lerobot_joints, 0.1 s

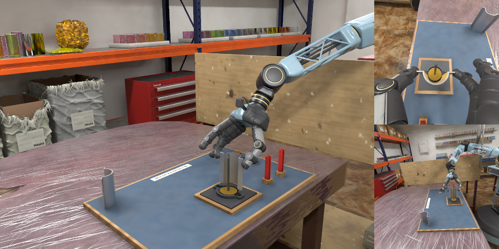R joints 49 70 72 111 -44 33 40, 701 185 146, 9 66 -74, 99 -12 1, 81, tips 0 -55 176, 30 94 176, 0 49 178, -30 94 176. Torso joints 508. Base. Camera 200 962 523, 63 -72 -29, -76 -65 -3
{"j1.pos": 48.9, "j2.pos": 70.5, "j3.pos": 72.2, "j4.pos": 110.9, "j5.pos": -43.9, "j6.pos": 32.7, "j7.pos": 40.3, "grip.pos": 53, "thumb_x.pos": 0.0, "thumb_y.pos": -55.4, "thumb_z.pos": 176.0, "index_x.pos": 30.3, "index_y.pos": 94.3, "index_z.pos": 176.1, "middle_x.pos": 0.0, "middle_y.pos": 49.2, "middle_z.pos": 178.0, "ring_x.pos": -30.3, "ring_y.pos": 94.5, "ring_z.pos": 176.1, "t1.pos": 508.2, "forward.pos": 0.0, "left.pos": 0.0, "turn_left.pos": 0.0}

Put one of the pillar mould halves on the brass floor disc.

{"j1.pos": 49.1, "j2.pos": 71.3, "j3.pos": 71.9, "j4.pos": 111.4, "j5.pos": -44.3, "j6.pos": 30.8, "j7.pos": 40.2, "grip.pos": 44, "thumb_x.pos": 0.0, "thumb_y.pos": -30.9, "thumb_z.pos": 173.0, "index_x.pos": 30.3, "index_y.pos": 95.0, "index_z.pos": 176.0, "middle_x.pos": 0.0, "middle_y.pos": 12.0, "middle_z.pos": 169.6, "ring_x.pos": -30.3, "ring_y.pos": 95.0, "ring_z.pos": 176.5, "t1.pos": 508.3, "forward.pos": 0.1, "left.pos": 0.0, "turn_left.pos": 0.0}
